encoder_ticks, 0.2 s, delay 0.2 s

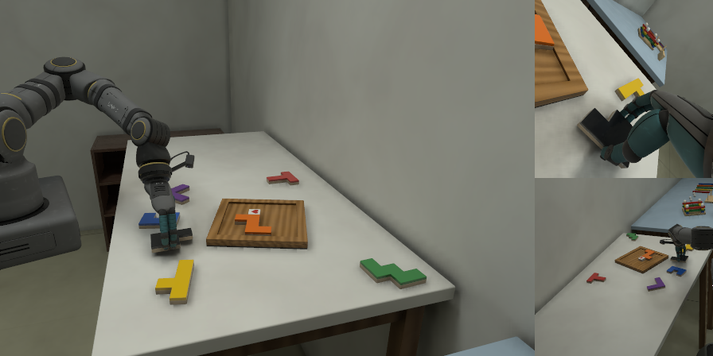R joints -56 72 -81 133 55 41 46, 328 -193 807, 0 0 -100, -24 -97 0, 50, tips 13 7 105, 18 70 105, 3 70 105. Torso joints 490. Base. Camera 134 -873 1188, 50 79 -35, 85 -53 0
1410,2864,1123,3560,2675,2518,2568,50,13,7,105,18,70,105,3,70,105,490,0,0,2048

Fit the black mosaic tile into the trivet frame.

1409,2754,1078,3549,2676,2426,2339,36,14,23,103,18,60,104,3,63,104,491,0,0,2048
